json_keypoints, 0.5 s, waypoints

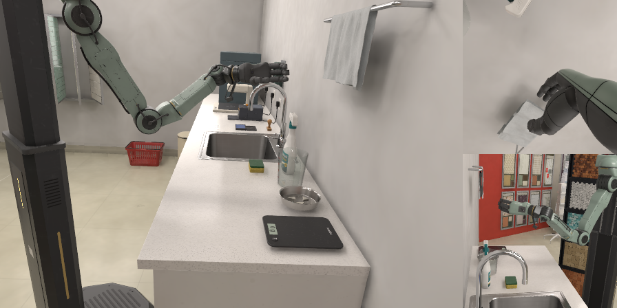R 580 -447 435, -31 -95 6, 94 -31 13, 61, tips 19 16 149, 27 96 150, 5 96 150, -16 95 145. Camera -399 -1159 543, 69 65 -32, 69 -72 5
{"arm": {"points": [617.7, -332.9, 427.9, 541.7, -434.2, 429.7, 618.2, -459.0, 440.2], "thumb": [19.5, 15.9, 149.0], "index": [27.1, 96.3, 150.3], "middle": [5.2, 95.8, 150.2], "ring": [-16.1, 95.5, 145.4]}}

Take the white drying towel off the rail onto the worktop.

{"arm": {"points": [582.0, -393.5, 357.7, 522.6, -475.3, 430.0, 580.1, -501.6, 418.9], "thumb": [19.6, 23.9, 148.0], "index": [27.0, 88.6, 149.3], "middle": [5.3, 89.1, 149.2], "ring": [-16.1, 85.9, 145.4]}}
